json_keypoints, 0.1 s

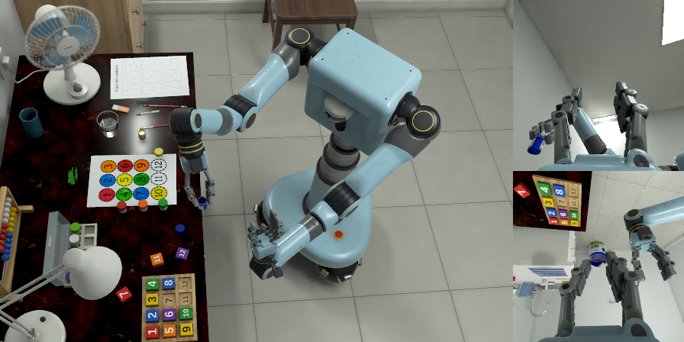R 706 -79 351, 29 52 -81, -85 53 4, 25. L 641 86 350, -4 -13 99, -91 41 1, 52. Camera 1324 486 1753, -47 -31 -83, -63 77 7
{"right": {"points": [671.6, -141.1, 447.5, 724.9, -90.7, 349.9, 687.0, -67.0, 351.7]}, "left": {"points": [646.1, 101.2, 231.4, 608.1, 100.9, 350.8, 673.8, 71.4, 349.8]}}

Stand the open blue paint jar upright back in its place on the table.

{"right": {"points": [680.0, -181.2, 427.1, 729.3, -132.4, 328.7, 714.1, -119.4, 329.6]}, "left": {"points": [646.0, 101.0, 231.5, 608.0, 100.8, 350.9, 673.7, 71.3, 350.0]}}
